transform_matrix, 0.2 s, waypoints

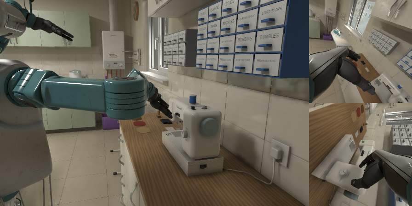R 467 -466 267, 31 -65 -70, 89 46 -4, 31, tips 15 15 124, 15 78 125, 7 44 74. L 381 43 601, 40 -79 -47, -87 -49 9, 96, tips 15 12 123, 21 -106 124, 4 -106 125. Camera -305 -847 503, 84 50 -21, 51 -86 0
right matrix: -0.346 0.886 0.309 0.467 0.607 0.462 -0.646 -0.466 -0.715 -0.036 -0.698 0.267; gripper: 0.031; thumb: 0.015 0.015 0.124; index: 0.015 0.078 0.125; middle: 0.007 0.044 0.074
left matrix: 0.295 -0.869 0.398 0.381 -0.371 -0.488 -0.790 0.043 0.881 0.085 -0.466 0.601; gripper: 0.096; thumb: 0.015 0.012 0.123; index: 0.021 -0.106 0.124; middle: 0.004 -0.106 0.125

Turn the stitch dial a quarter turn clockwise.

right matrix: -0.392 0.847 0.358 0.467 0.474 0.520 -0.711 -0.467 -0.789 -0.109 -0.605 0.247; middle: 0.007 0.044 0.073
